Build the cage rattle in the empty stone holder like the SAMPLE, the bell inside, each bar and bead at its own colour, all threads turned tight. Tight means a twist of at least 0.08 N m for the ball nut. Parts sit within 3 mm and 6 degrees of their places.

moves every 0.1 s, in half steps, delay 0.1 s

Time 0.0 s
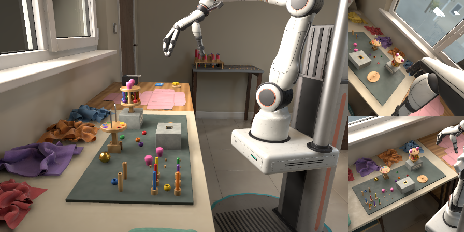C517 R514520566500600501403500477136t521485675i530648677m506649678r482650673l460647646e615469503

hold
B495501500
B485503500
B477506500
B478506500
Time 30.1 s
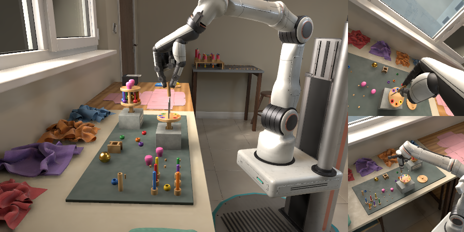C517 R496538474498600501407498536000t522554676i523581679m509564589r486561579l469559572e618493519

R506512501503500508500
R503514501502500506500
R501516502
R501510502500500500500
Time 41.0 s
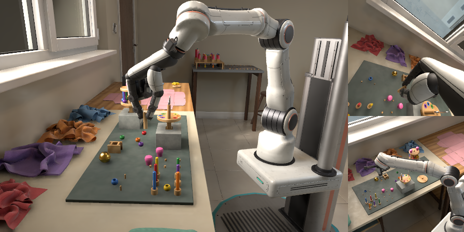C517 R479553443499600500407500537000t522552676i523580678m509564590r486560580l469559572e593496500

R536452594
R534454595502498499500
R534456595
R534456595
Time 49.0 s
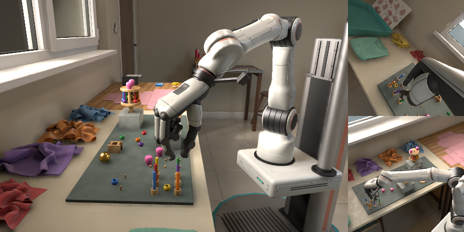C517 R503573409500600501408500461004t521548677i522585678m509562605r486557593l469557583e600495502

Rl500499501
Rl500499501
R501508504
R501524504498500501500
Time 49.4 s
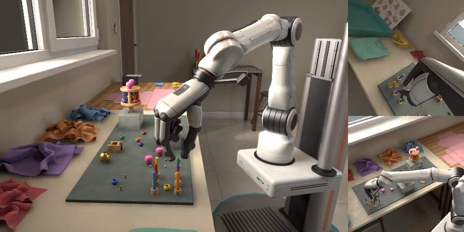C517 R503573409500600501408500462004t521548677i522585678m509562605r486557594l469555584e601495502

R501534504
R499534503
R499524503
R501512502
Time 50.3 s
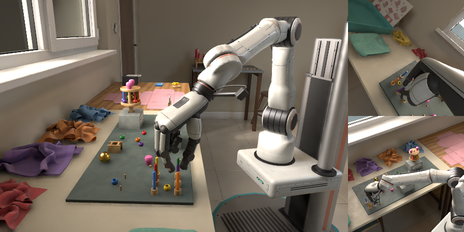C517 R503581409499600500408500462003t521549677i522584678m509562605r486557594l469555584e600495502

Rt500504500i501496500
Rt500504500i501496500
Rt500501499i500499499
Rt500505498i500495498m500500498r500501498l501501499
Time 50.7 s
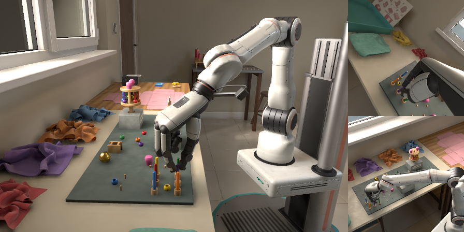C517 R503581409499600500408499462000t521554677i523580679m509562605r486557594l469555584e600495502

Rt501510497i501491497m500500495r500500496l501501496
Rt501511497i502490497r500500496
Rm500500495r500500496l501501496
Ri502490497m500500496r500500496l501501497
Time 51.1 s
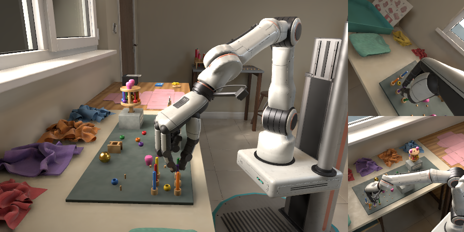C517 R503581409499600500408500462000t521555676i523579678m509562601r486557590l470556581e600495502

Rm500500496r500500496l501501497
Rm500500496r500501496l500501497
R501486504500498500500m500500496r499501496l500500497
R500464507m500500496r499501496l500501497
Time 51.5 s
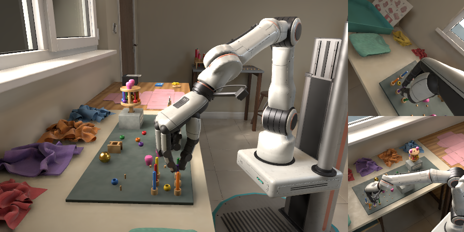C517 R503581409499600500408500462000t521555676i524579678m509563596r486557585l470558577e600495502

R497444524500496500500m500500496r499501497l500501497
R494434549500492500500m500501496r500502497l500501498
R489432570500488500500
R488434583499486498500
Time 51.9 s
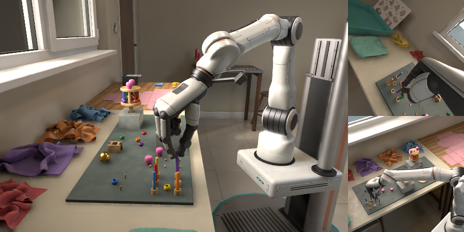C517 R502571414499600500409499458000t521555676i524579678m509563591r486559581l469559573e603494506

R486438587499486498500t502510497r499502499
R485438592500486500500
R485440592502486499500
R485444592502486499500
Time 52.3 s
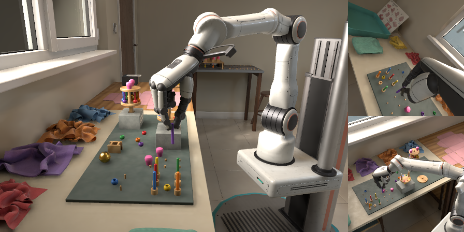C517 R498558433499600500414499449000t522555676i524579678m509564589r486561580l469559573e610493514

R485450592502488499500
R483450598500488500500
R483454598502486499500
R483460600502486499500
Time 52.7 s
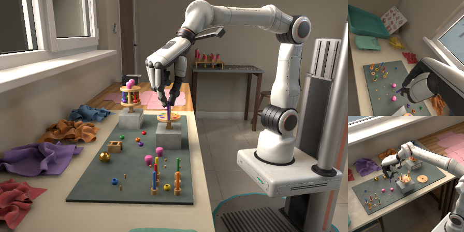C517 R495546453499600499419499441000t522555676i524579678m509564589r485561580l469559573e614493516

R482478596502488499500
R483500590503488501500
R488524565502490499500
R496538529
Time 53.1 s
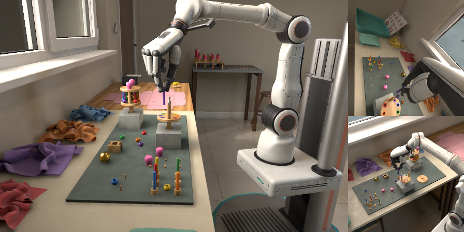C517 R491541473499600499426499433000t522555676i524579678m509564589r485561580l469559573e614493516

R500536507
hold
R500502500503500501500
hold
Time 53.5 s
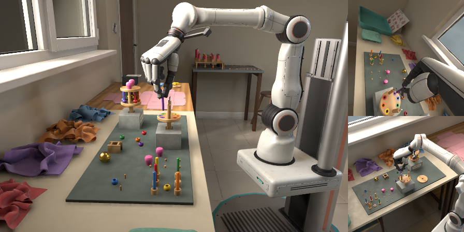C517 R490548477500600500427499432000t522555676i524579678m509564589r485561580l469559573e613493516

hold
R502512503497500502500
R502524503493500504500
R502528503493500504500
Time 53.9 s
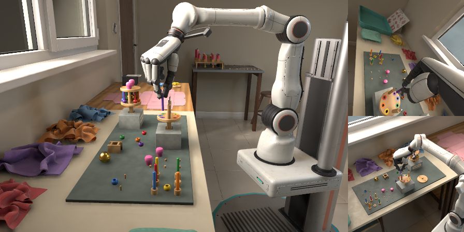C517 R490548477499600500427499432000t522555676i524579678m509564589r485561580l469559573e614493516

R502524503
R501520502499500503500
R501514502
R503506501
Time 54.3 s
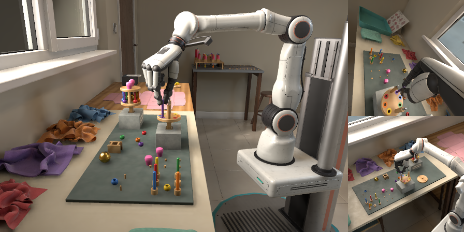C517 R490554477497600497427495432000t522555676i524579678m509564589r485561580l469559573e616493516

hold
hold
R500502500
R500506500t502508498i501493498
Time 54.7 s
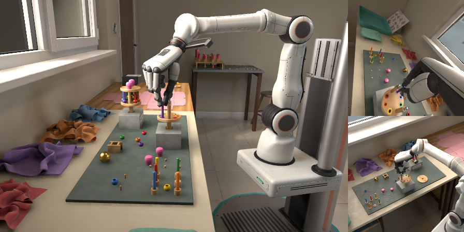C517 R490555477496600497427495432000t522555676i524579678m509564589r485561580l469559573e616493516

Rt500503499i500498499
Rt500499500i500501500
Rt500499500i500501500
Rt500498500i500501500
Rt500498500i500502500
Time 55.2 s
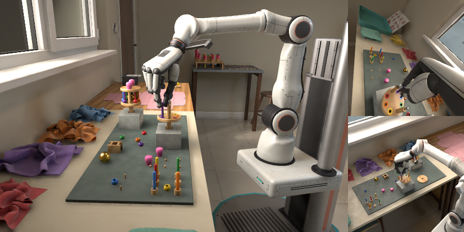C517 R490556477496600497427495432000t522553677i524581678m509564589r485561580l469559573e616493516

Rt500496500i499504500
Rm500499502r500499502l500499502
Rt500497500m500501505r501496505l500500504
Rm500499506r500497509l500499505
Rm500496507r500499506
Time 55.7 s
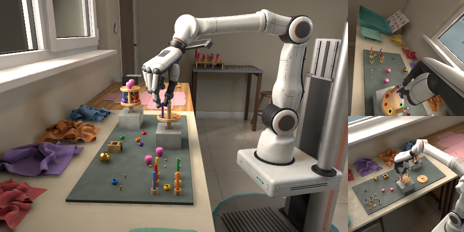C517 R490556477496600497427495432004t522549677i523584678m509563592r486559582l469559575e616493516

Rm500499508r500500503l502496505
Ri499500500m500500507r500500503l502497505
Rm500502505l501498504
Rm500500503r500500503
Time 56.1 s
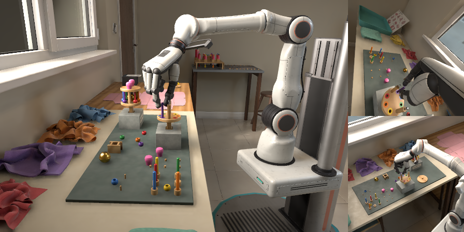C517 R490556477496600497427495432004t522548677i523585678m509562602r486557589l470555581e616493516

Rm500500502r500500503l500501502
R501496502
R501476502
R502456499500502500500
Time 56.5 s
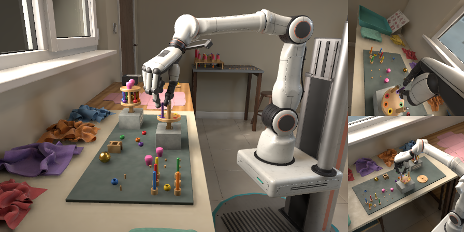C517 R490556477496600497427495432004t522548677i522585678m509562605r486557593l470555584e616493516

R499444481500508500500
R499450460501516497500
R498472432501524497500
R497496408502530499500
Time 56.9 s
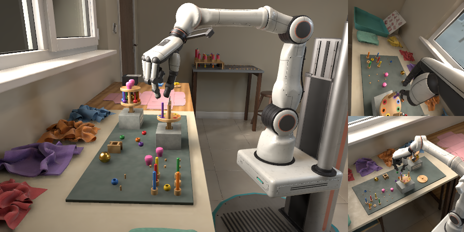C517 R490546473497600497423496436004t522548677i522585678m509562605r486557593l470556584e616493516

R496516397502532499500
R497524394500532500500
R497530398500530500500
R497534401500530500500
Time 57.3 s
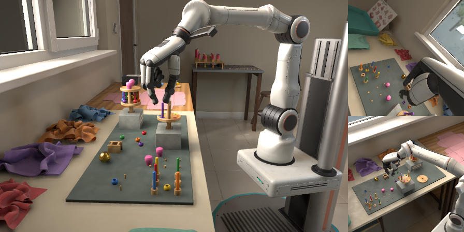C517 R489547452498600499410498456004t522548677i522585678m509562605r486557593l470556584e612493515

R495540402500532500500
R496542404500532500500
R497546406500532500500
R497548408500530500500
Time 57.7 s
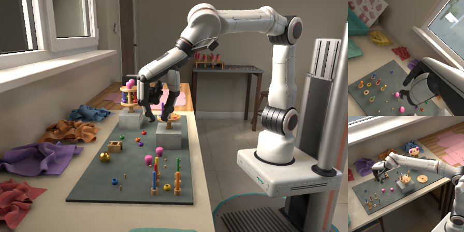C517 R489556430499600500402499478004t522548677i522585678m509562605r486557593l470556584e602494507

R498552417500528500500
R498550432499526498500
R498546458499518498500
R501540483500508500500
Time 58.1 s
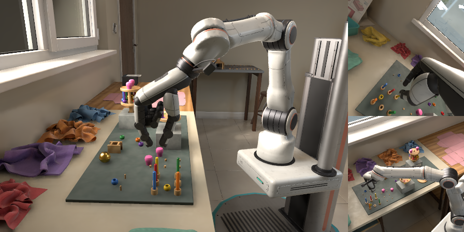C517 R488567412500600501400500500004t522548677i522585678m509562605r486557593l470556584e592498493

R500522500498502501500
hold
hold
hold
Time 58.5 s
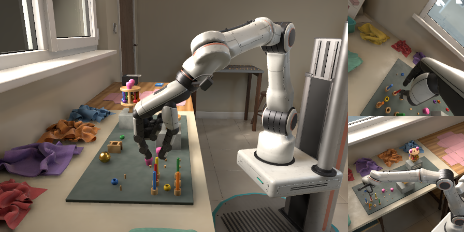C517 R488573410500600501400500504004t522548677i522585678m509562605r486557593l470556584e590499490

hold
hold
hold
R502498503
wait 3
R501514502
R501532502
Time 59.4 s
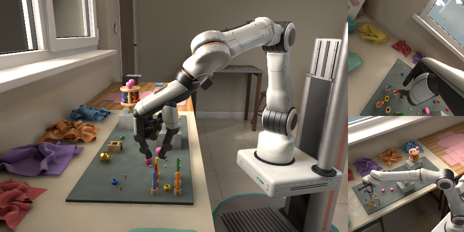C517 R488573410500600501400500504004t522548677i522585678m509562605r486557593l470556584e590499491

R501540502
R501532502
R502518503
hold
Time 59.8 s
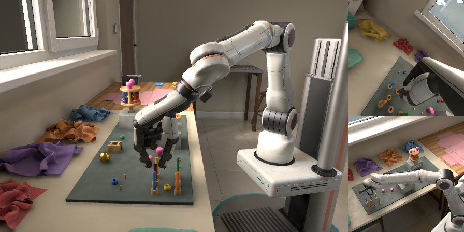C517 R488580410500600501400500503004t522548677i522585678m509562605r486557593l470556584e590500490

hold
Rt500503500i501496500
Rt500505500i501494500
Rt500505500i501494500
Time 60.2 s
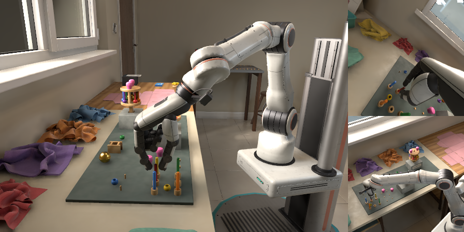C517 R488581410500600501400500503003t522549677i522584679m509562605r486557593l470556584e590500490

Rt499505500i500494500
Rt499500500i500497500
Rt500504499i501495498m500500499r500500499l500500499
Rt501509497i501491496m500500496r500500496l501500496
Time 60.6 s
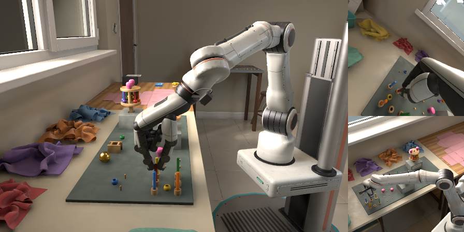C517 R488581410500600501400500503000t521552677i523579679m509562605r486557593l470556584e590500490

Rt502512496i502489496m500500495
Rm500500495r500500496l501501496
Rt501511496i502489496m500500495r500500496l501501496
Rt501511497i502488496m500500496r500501496
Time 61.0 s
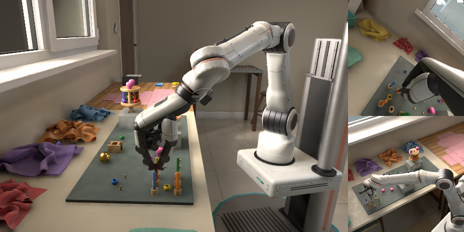C517 R488581410500600501400500503000t522554676i523578678m509562600r486557589l470556580e590500490

Rm500500496r500501496l500501497
Rm500500496r500501496l500501497
R501494502m500500496r499501496l500501497
R501474502m500500496r499501497l500501497
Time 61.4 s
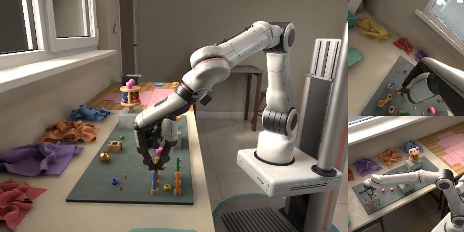C517 R488581410500600501400500503000t521553677i523577678m509562594r486558584l470558576e590500490

R502452503
R503432508500504500500t502511496m500502498r500502498l500501498
R504426517500510500500
R508418538500516500500
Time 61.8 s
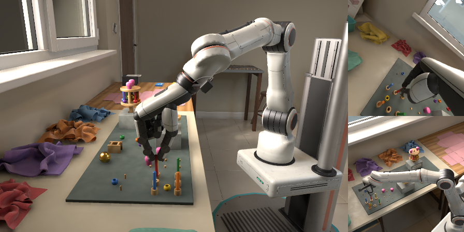C517 R488572410500600501400500505000t521554676i523577678m509563590r486559580l469559573e591499491

R515418562500522500500
R519418579500524500500
R519428586502524499500
R519436590502524499500
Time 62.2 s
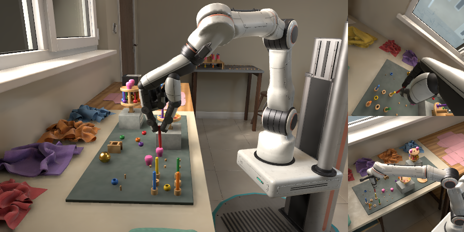C517 R491555422499600500402499519000t522554676i523577678m509564590r486560580l469559572e595496497

R522442594502524499500
R522446598503524498500
R523450603503524498500
R522456605503524498500
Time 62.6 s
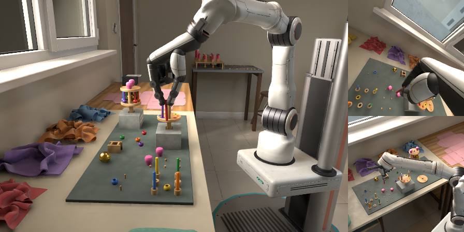C517 R495542441499600499407499536000t522554676i523577678m509564590r486560580l469559572e602494505

R523462607503524498500
R523476607503524498500
R522492605503524498500
R517526583503520498500
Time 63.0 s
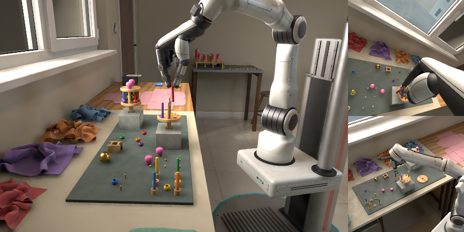C517 R499534464500600499415500552000t522554676i523577678m509564590r486560580l469559572e610493514

R511554560503518501500
R506564530
R502552511
R501528502
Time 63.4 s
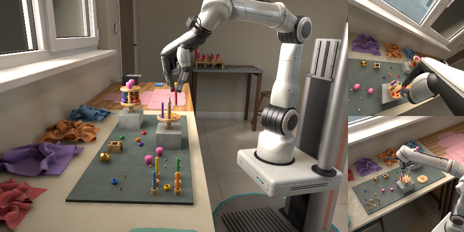C517 R502543477499600499422500562000t522554676i523577678m509564590r486560580l469559572e616493518

hold
hold
R501512502504500502500
R503526501506500506500
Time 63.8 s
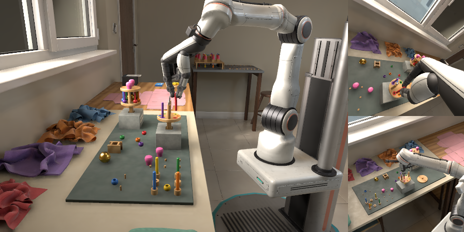C517 R502547477500600500422499562000t522554676i523577678m509564590r486560580l469559572e616493518

R503530501504500507500
R503524501503500505500
R503518501
R500514500
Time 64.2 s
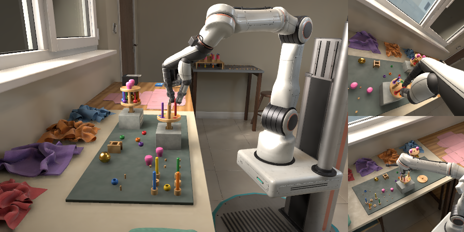C517 R502552477496600504422494562000t522554676i523577678m509564590r486560580l469559572e617493519

R499508503
hold
hold
hold
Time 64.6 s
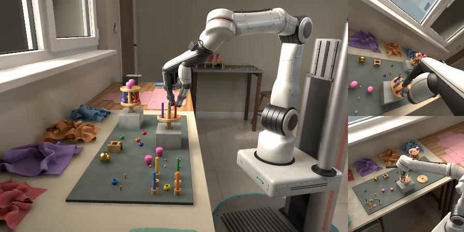C517 R502555477496600504422494562000t522554676i523577678m509564590r486560580l469559572e617493519

hold
R500502500
R500504500t502508498i501492497m500500499r500501499
R501504502t500503499i500497499m500500499r500501500
Rt500499500i500501500m500500501r500499500
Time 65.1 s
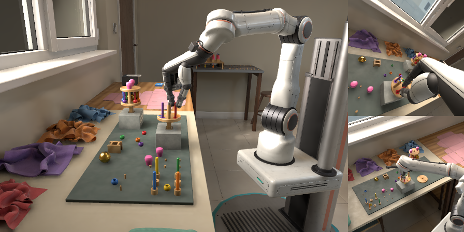C517 R502555477496600504422494562000t522553676i523577678m509564589r486560579l469559572e617493519

Rt500499500i500501500m500500501r500499500
Rt500499500i500502500
Rt500498500i500502500
Rt500495500i499506500m500499502r500500502l500499502
Rm500501505r500499505l501496504
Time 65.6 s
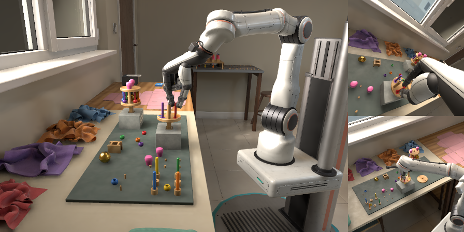C517 R502555477496600504422494562000t521551676i523580678m509564590r486560580l469559572e617493519

Rt500499500m500500506l500499506
Rm499498510r500498509l501499504
Rt500501500m499497507l501499507
Rm500498505r499499506
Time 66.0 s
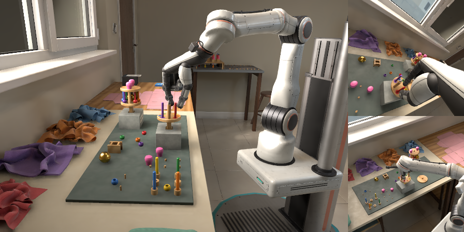C517 R502555477496600504422494562005t521548676i522585678m509563598r486558586l469557578e617493519

Rm500500503l500499505
Rm500501503r500500502
hold
Rm500500501r500500501
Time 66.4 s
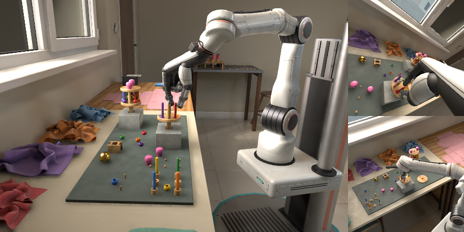C517 R502555477496600504422494562004t521548676i522585678m509562604r486557593l469555584e617493519

hold
R500500500
hold
hold
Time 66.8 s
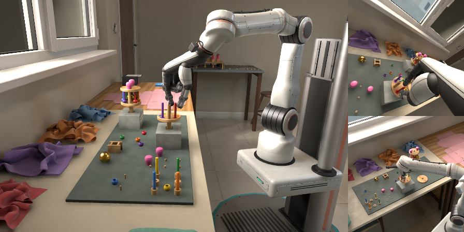C517 R502555477496600504422494562004t521548676i522585678m509562605r486557594l469555585e617493519

hold
hold
hold
R501478502
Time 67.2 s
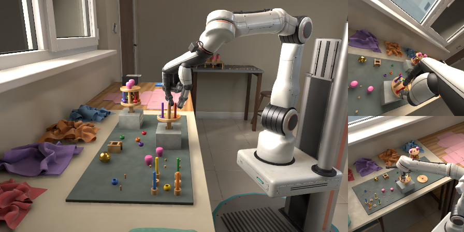C517 R502555476496600504422494562004t521548676i522585678m509562605r486557594l469555585e617493519

R501456497500502500500
R501450473
R501462447499504498500
R502484420498506497500
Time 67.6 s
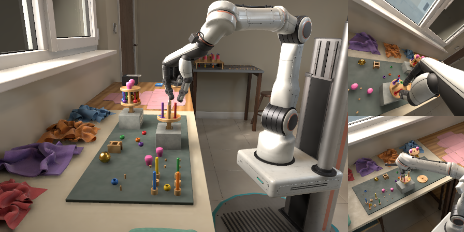C517 R502548474495600504422494563004t521548676i522585678m509562605r486557594l469555585e616493518

R501506403498508497500
R500522396499506498500
R500530396498506497500
R502536398498506497500
